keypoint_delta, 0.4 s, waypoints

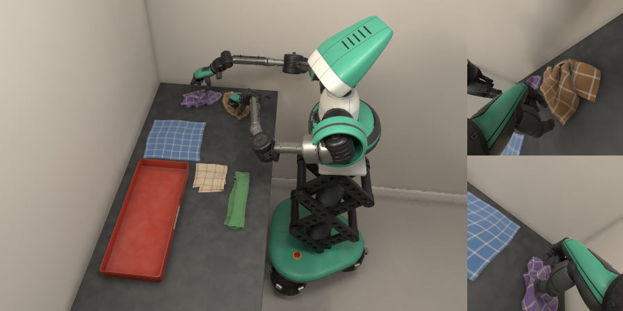R -171 1258 1603, -17 98 1, -98 -17 12, 28, tips 15 17 124, 15 76 126, 6 43 75, -10 40 65, -21 39 59. L 13 1335 1532, -24 97 3, 37 11 -92, 16, tips 15 -25 124, 15 -69 126, 6 -44 74, -10 -41 66, -22 -39 60. Base. Camera 2229, 0 74 68, 100 0 0

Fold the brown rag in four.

R500500500t500500500i500500500m500500500r500500500l500500500 L495507513516504493496500505t500508500i500492500m500500499r500500500l500500500 B500500500
